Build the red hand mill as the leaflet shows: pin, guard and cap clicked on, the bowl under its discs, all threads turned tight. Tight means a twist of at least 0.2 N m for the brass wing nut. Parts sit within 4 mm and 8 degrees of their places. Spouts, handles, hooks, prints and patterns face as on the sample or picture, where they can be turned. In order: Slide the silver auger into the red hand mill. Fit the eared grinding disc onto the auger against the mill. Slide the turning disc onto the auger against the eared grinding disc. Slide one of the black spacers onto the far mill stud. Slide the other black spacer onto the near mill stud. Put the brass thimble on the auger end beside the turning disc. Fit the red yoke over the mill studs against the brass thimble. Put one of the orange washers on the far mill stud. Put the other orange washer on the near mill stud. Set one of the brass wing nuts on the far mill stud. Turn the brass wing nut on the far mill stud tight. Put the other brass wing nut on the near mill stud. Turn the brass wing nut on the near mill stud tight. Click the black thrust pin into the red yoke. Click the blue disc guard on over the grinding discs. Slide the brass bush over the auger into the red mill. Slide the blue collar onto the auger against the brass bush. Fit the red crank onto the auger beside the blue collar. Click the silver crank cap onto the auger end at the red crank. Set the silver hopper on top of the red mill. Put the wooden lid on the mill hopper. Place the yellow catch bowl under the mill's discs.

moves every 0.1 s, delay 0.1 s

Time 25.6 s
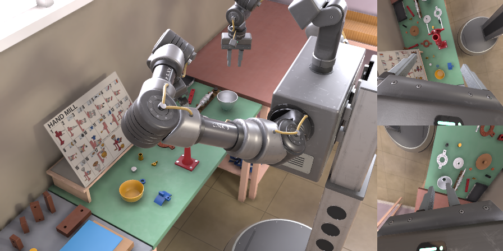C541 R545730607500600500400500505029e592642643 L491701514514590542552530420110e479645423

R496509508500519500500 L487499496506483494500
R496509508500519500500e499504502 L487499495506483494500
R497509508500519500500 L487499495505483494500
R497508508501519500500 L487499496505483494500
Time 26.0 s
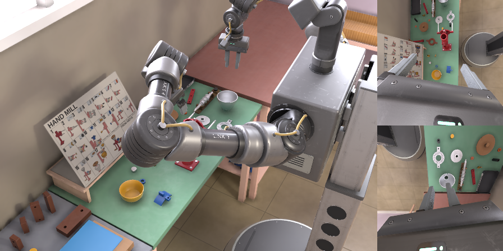C541 R543734611500600500406500533029e591645644 L485700512510584553573530438110e479651415

R497509508501519500500 L487499496506483494500
R496509508500518501500 L487499496506484495500
R496509508500518501500 L486499495505484495500
R497509508500519500500 L486498495505483494500
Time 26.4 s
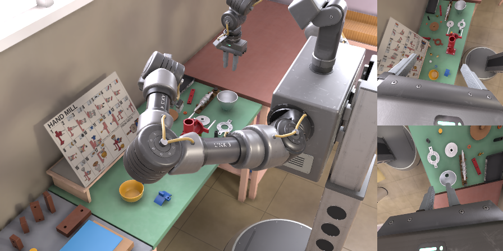C541 R542738614500600500419500558029e591648645 L479700511503579561588527461110e480657408

R497509508500519500500 L486498495506483494500
R497509508500519500500 L486499495506483494500e506507486
R497509508500519500500 L486500495505484495500
R497509508500519500500 L487499495505484495500
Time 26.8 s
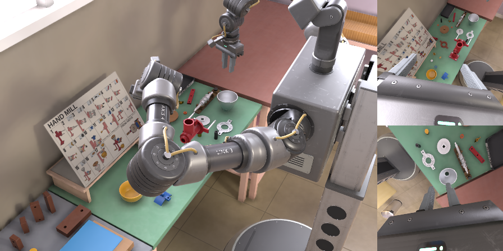C541 R540742618500600500439500579029e590651647 L473699508493574567597521486110e482660402

R496508508500518500500e498504501 L487499494506483494500
R496509508500518500500e498504501 L486499494506483494500
R496509507500519501500 L485499494505483494500
R497509508500519501500 L486499494505484495500
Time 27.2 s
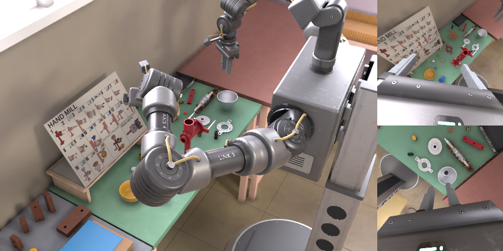C541 R539746621500600500463500593029e589654648 L467699506483570570598512512110e484663398

R497509509500519500500 L487499495505484495500
R497509508500519500500 L488499495505485495500
R496509507500518500500 L489499495504488496500
R496509508500519500500 L492500496503491497500
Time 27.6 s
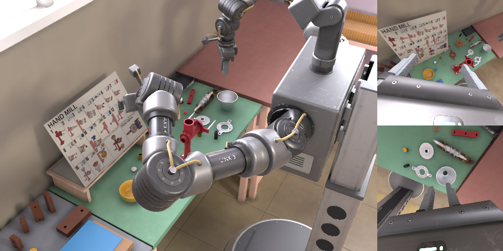C541 R537750624500600500490500600029e589658649 L461699504472566569594503535110e485665396

R497509508500519500500 L495500498502494498500
R497508508501519500500
R497509508501518500500
R496509508500518500500e498505501
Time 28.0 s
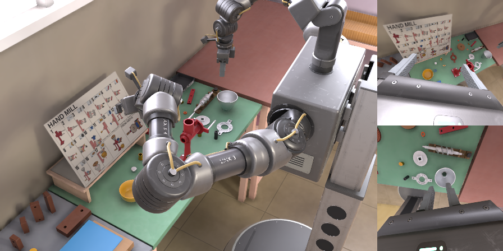C541 R536754628500600500519500598029e588661650 L460699503469566569591500542110e485665395

R497509508500519500500e499505501
R497509508500519500500e498506501
R497509508500519500500
R497509508500519500500
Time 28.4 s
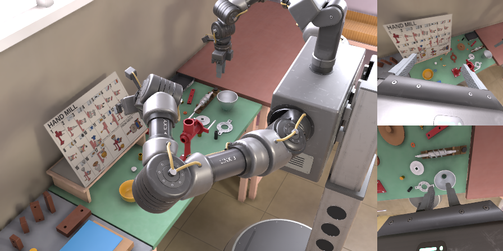C541 R534758631500600500545500589029e587664650 L460699503469566569591500541110e485665395

R497509508500519500500
R496508508500518501500
R496509508500518501500
R497509508500519500500
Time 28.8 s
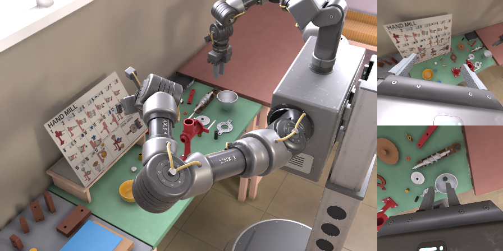C541 R533762635500600500568500573029e587668651 L460699503469566569591500541110e485665395

R497509508500519500500
R496509508500519500500
R496509508500519500500
R497509508500519500500
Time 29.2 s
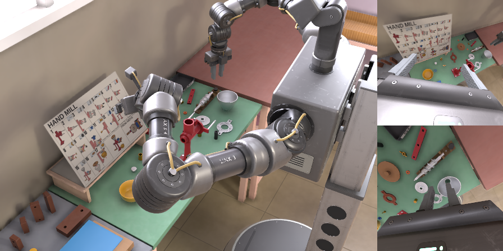C541 R531766639500600500588500548029e586672652 L460699503469566569591500541110e485665395

R497509508501518500500e496504499
R497509508501519500500
R496508508500519500500
R497509508500519500500
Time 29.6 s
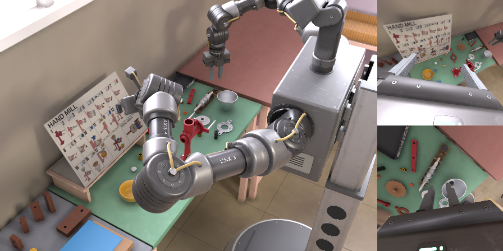C541 R530770642500600500597500525029e584674652 L460699503469566569591500541110e485665395

R497509508500519500500
R497509508500518500500
R496509508500518500500
R496509508500519500500
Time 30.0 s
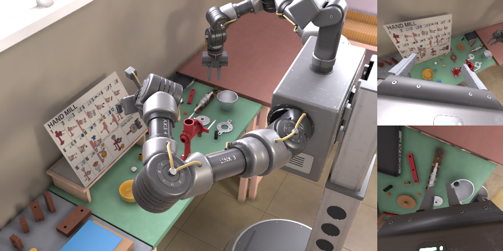C541 R529774645500600500600500497029e583678652 L460699503469566569591500541110e485665395

R496509508500519501500
R497509508500519501500
R497509507500518500500
R497508507500516500500
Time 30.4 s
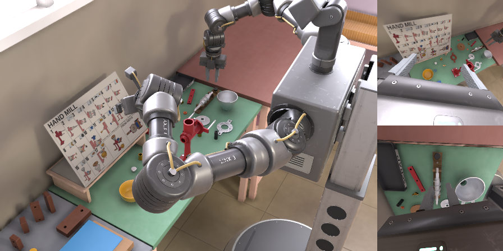C541 R527777649500600500595500469029e583682652 L460699503469566569591500541110e485665395

R497509506500514500500
R498513504500511500500
R499518503500508500500
R499519502501505500500
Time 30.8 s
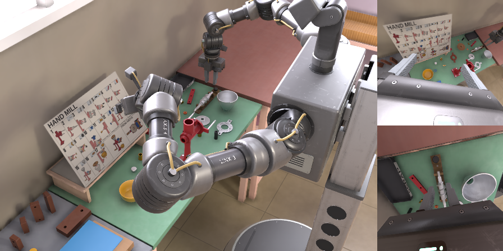C541 R526783651500600499587500451029e581686651 L460699503469566569591500541110e485665395

R500516501
R500509500
hold
hold
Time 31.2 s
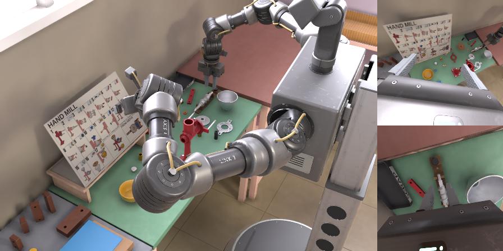C541 R526788651500600500586500449029e580690651 L460699503469566569591500541110e485665395

hold
hold
R500504500501500503500
R499508499503500506500
R499511498504501507500
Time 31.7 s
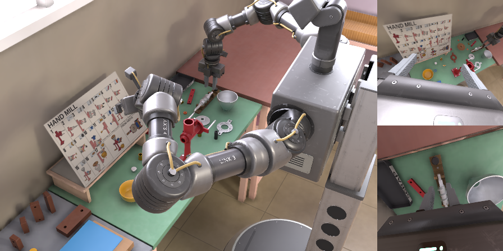C541 R526789651497600502586503449029e581691651 L459699503469566569591500541110e485665395

R498513498504501506500
R499516499502500505500
R499519499501500503500
R500518499
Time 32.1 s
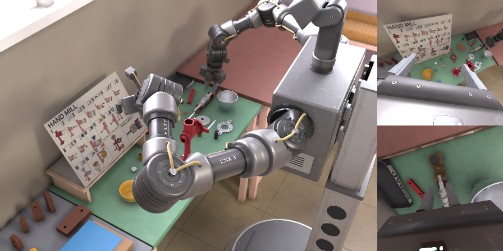C541 R525796651489599506585512449029e585695653 L460699503469566569591500541110e485665395

R500514500
R500507500
hold
hold
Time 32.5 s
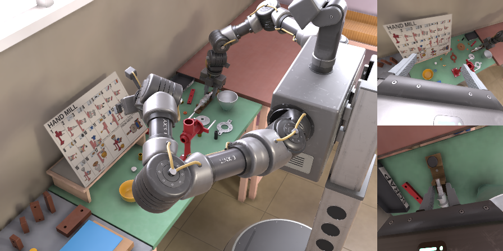C541 R525800650489599506585513448029e584699652 L460699503469566569591500541110e485665395

hold
R500500500500500500471
hold
hold
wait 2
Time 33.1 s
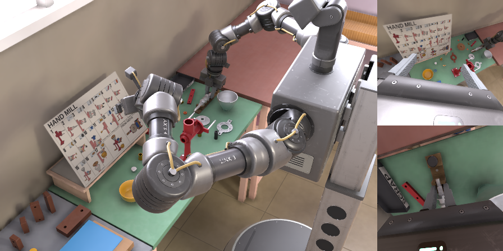C541 R525800650489599506585513448011e584699652 L460699503469566569591500541110e485665395

hold
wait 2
R500489500
R500476499
R500465494
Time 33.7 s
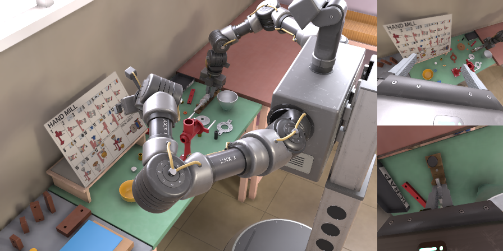C541 R525799651489599507585513448010e584698652 L460699503469566569591500541110e485665395

R501461485499501502500
R501465473498502503500e507479504
R501473463498502503500
R502479454497502502500
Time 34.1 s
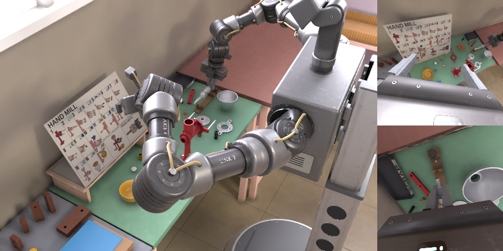C541 R525785644487599506584514447010e587690654 L460699503469566569591500541110e485665395

R503482448497502502500
R505482446497502500500
R509483446497500497500
R511483447497498493500e470486484
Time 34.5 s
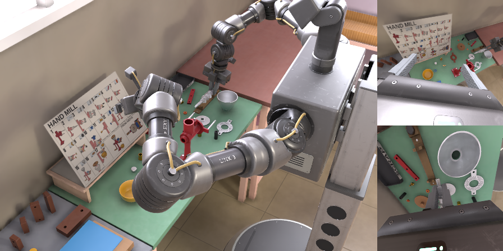C541 R527777624486599504582514444010e583686652 L460699503469566569591500541110e485665395

R511485448497496490500e463476478
R505488454498497491500e463478476
R498491461498498494500e468488476
R495495472498499497500e479496484
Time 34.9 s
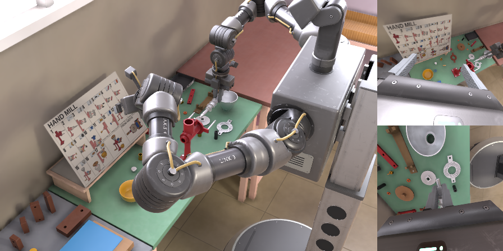C541 R530771602497600501585503447010e568679644 L459699503469566569591500541110e485665395

R494497481e486498488
R496499491499500500500
hold
R499498500499500501500
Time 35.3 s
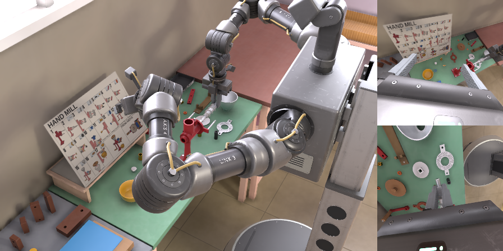C541 R528771594500600501585500448010e561677638 L460699503469566569591500541110e485666395

R500498500
hold
hold
hold
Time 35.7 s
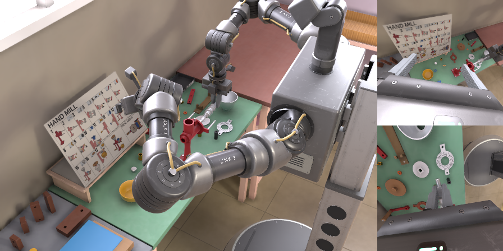C541 R528770594500600500585500448010e561677638 L460699503469566569591500541110e485665395

R496499493498500501500
R492499486
R490498482e485495485
R489498481e482489480
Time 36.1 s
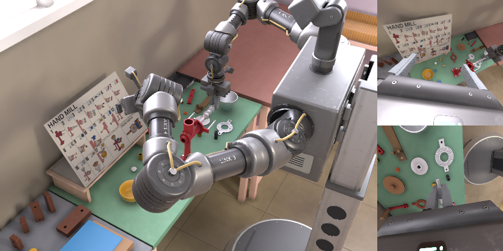C541 R526771590500600499585500448010e559678637 L460699503469566569591500541110e485665395

R489498482e485492483
R490498483e487497485
R492498486
R494498490
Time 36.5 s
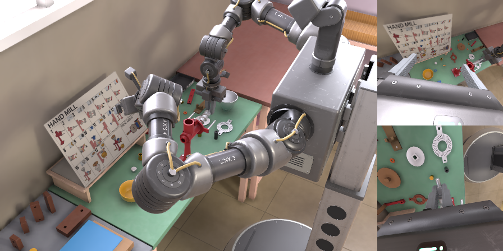C541 R521770582500600499585500448010e552675629 L459699503469566569591500541110e485665395

R497498494
hold
hold
hold
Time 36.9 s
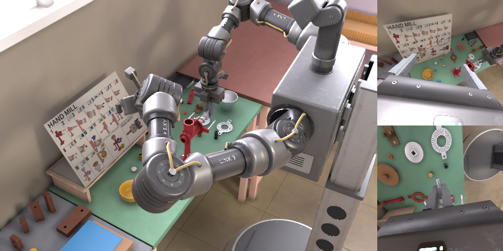C541 R520770580499600499585500448010e550675627 L459699503469566569591500541110e485665395

hold
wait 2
R500499499
R499498497
R498498496
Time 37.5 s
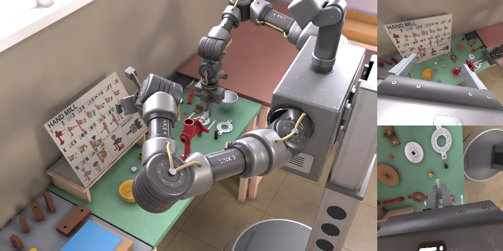C541 R520770580499600499585500448010e550675627 L460699503469566569591500541110e485665395

R497498495
R497499495
R498498496
R498498496
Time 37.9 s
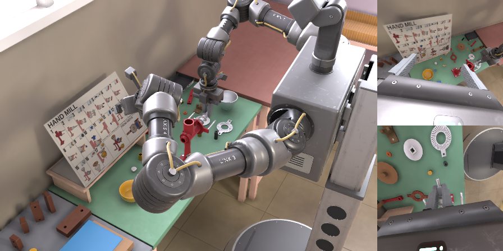C541 R519770578500600499585500448010e549675625 L459699503469566569591500541110e485665395

R498498496
R499499497
hold
hold
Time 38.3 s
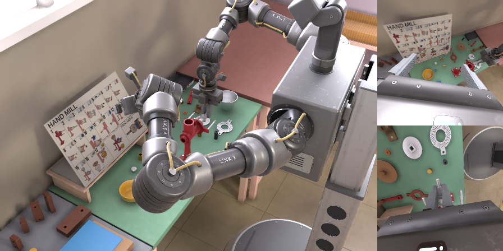C541 R518770577499600499585500448010e548675624 L459699503469566569591500541110e485665395

hold
R497498494
R493498489
R491498485
R491498484
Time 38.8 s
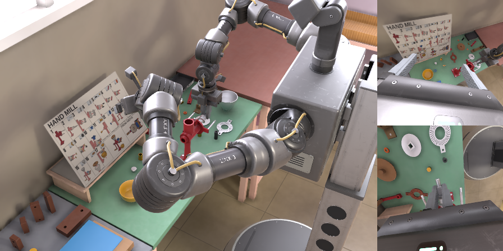C541 R517770575500600499585500448010e546675622 L460699503469566569591500541110e485665395

R491498484
R491499485 L501499500
R492499485
R492498484
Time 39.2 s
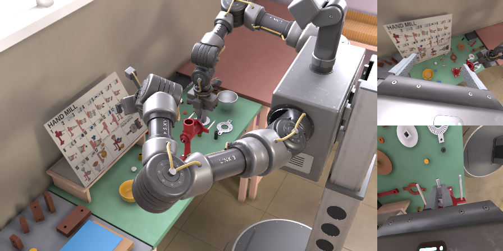C541 R513770568500600499585500448010e542676616 L460699503469566569591500541110e485665395

R492498486
R494498489e494496487
R497498494e497496492
Re499500497
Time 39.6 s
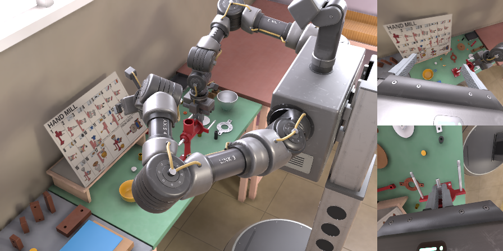C541 R509770563500600499585500448010e538676610 L459699503469566569591500541110e485665395

hold
hold
R500500499500499500514
hold
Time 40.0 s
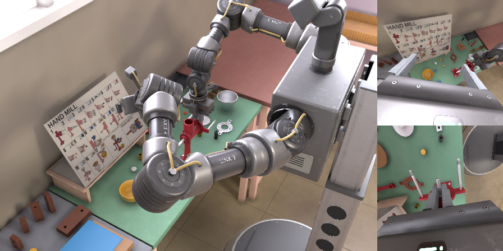C541 R509770562500600499585500448010e538675610 L460699503469566569591500541110e485665395

hold
hold
hold
R499500499
